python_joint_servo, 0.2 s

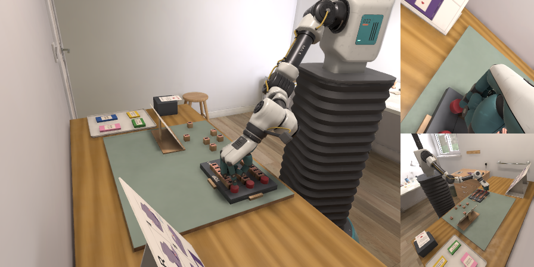R joints 21 33 65 -2 -71 63, 469 -591 68, 0 0 -100, 34 -94 0, 0, tips 21 44 80, 17 47 124, 6 44 75, -10 40 66, -22 38 60. Torso joints 436. Base. Camera 1091 -759 534, -89 9 -44, 9 100 2
arm.servo_j([0.368, 0.570, 1.140, -0.040, -1.234, 1.098])
arm.gripper.move(0.000)
arm.move_thumb(0.021, 0.044, 0.080)
arm.move_index(0.017, 0.047, 0.124)
arm.move_middle(0.006, 0.044, 0.075)
arm.move_ring(-0.010, 0.040, 0.066)
arm.move_little(-0.022, 0.038, 0.060)
torso.move(0.436)
base.move(0.000, 0.000, 0.000)

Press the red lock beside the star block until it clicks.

arm.servo_j([0.368, 0.560, 1.112, -0.054, -1.204, 1.106])
arm.move_thumb(0.021, 0.045, 0.081)
arm.move_index(0.017, 0.047, 0.125)
arm.move_ring(-0.010, 0.040, 0.067)
